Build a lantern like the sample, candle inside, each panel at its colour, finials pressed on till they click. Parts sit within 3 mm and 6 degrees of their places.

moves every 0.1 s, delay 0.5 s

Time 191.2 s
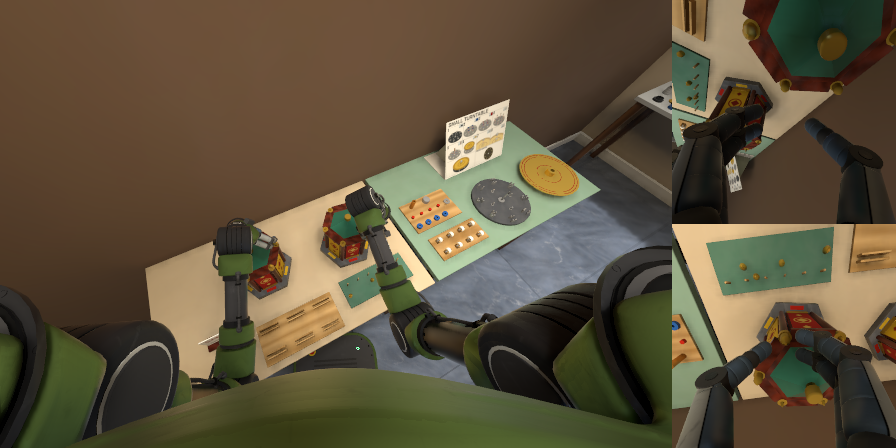C561 R528694347495600498410494456028t500477646i512522647m488522647e545659259 L435684342526591533421500561046t500532646i512469646m488469647e440658230 E497560

R506568480
R505567483500499501500
R504560487
R503548491
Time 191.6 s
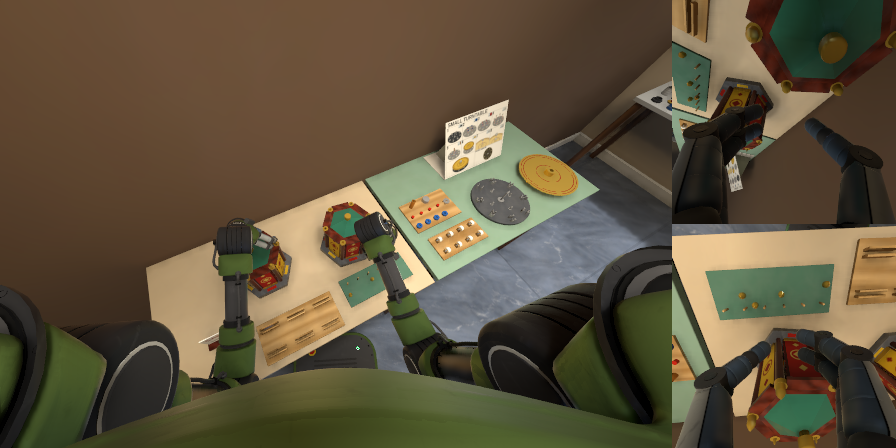C561 R533709334494600497413493452028t500477646i512522647m488522647e550659245 L435684343526591533421500561046t500532646i512469646m488469647e439659232 E497560

R501532495
R500517498
R500506499
hold
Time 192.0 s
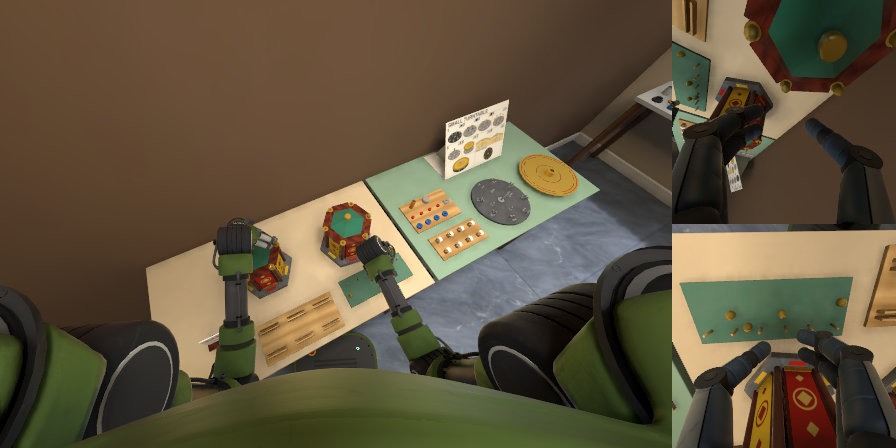C561 R535731328494600496414493450028t500477646i512522647m488522647e552659241 L435684343526591533421500561046t500532646i512469646m488469647e440659231 E497560

hold
R500510499500499500500
R500521499t500505500i500496500m500496500
R500529500i500495500m500495500
